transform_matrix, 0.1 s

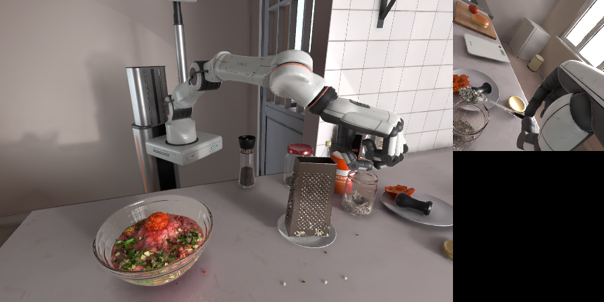R 927 -181 166, 24 11 -96, 93 25 26, 0, tips 24 54 155, 26 76 157, 9 62 98, -14 58 87, -30 57 79. Camera 964 -768 408, -58 73 -35, 79 61 -3
matrix: -0.273 0.931 0.243 0.927 0.961 0.253 0.111 -0.181 0.042 0.264 -0.964 0.166; gripper: 0.000; thumb: 0.024 0.054 0.155; index: 0.026 0.076 0.157; middle: 0.009 0.062 0.098; ring: -0.014 0.058 0.087; little: -0.030 0.057 0.079

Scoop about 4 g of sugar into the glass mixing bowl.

matrix: -0.245 0.946 0.214 0.918 0.965 0.217 0.149 -0.175 0.095 0.243 -0.965 0.177; thumb: 0.025 0.057 0.154; index: 0.027 0.072 0.155; middle: 0.009 0.063 0.097; little: -0.029 0.057 0.079
